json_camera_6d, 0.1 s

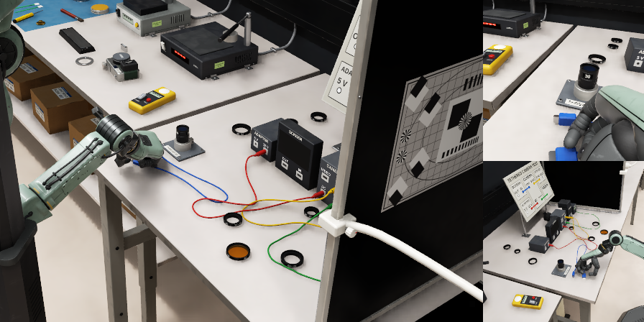R -291 -1 1942, -36 49 79, 81 -26 53, 13, tips 22 33 128, 23 79 130, 8 52 90, -13 48 79. Base. Camera 1098, 5 -83 -55
{"arm": {"position": [-0.291, -0.001, 1.942], "rotation": [-0.468, -0.829, 0.307, 0.809, -0.261, 0.527], "gripper": 0.013, "thumb": [0.022, 0.033, 0.128], "index": [0.023, 0.079, 0.130], "middle": [0.008, 0.052, 0.090], "ring": [-0.013, 0.048, 0.079]}, "base": [0.000, 0.000, 0.000]}

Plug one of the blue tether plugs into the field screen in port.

{"arm": {"position": [-0.288, -0.002, 1.944], "rotation": [-0.486, -0.822, 0.296, 0.793, -0.274, 0.544], "gripper": 0.016, "thumb": [0.022, 0.031, 0.128], "index": [0.023, 0.082, 0.130], "middle": [0.008, 0.053, 0.089], "ring": [-0.013, 0.048, 0.079]}, "base": [0.000, 0.000, 0.000]}
